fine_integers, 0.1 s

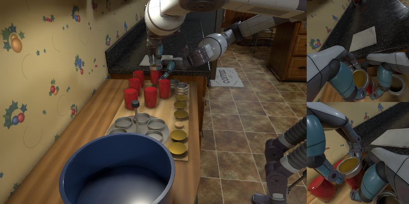R 751 58 67, 52 61 -60, 76 -65 -1, 58, tips 21 19 153, 29 97 154, 5 97 155. L 755 59 138, -1 1 -100, -63 78 2, 59, tips 21 -17 153, 34 -95 155, 9 -96 154. Base. Camera 312 1083 551, 36 -79 -50, -92 -40 -4
75123,5807,6681,-22838,-10448,-11404,5813,2073,1859,15336,2906,9710,15445,504,9713,15459,75501,5881,13811,10417,-29545,-206,5856,2122,-1671,15317,3377,-9502,15467,898,-9631,15420,0,0,0

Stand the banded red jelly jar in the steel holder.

75011,5986,6758,-22823,-10491,-11377,4316,2309,4943,14743,2925,7732,15136,593,8368,15114,75560,5782,13869,7062,-30466,-72,4411,2295,-4821,14722,3237,-8060,15194,878,-8145,15027,3,10,-1
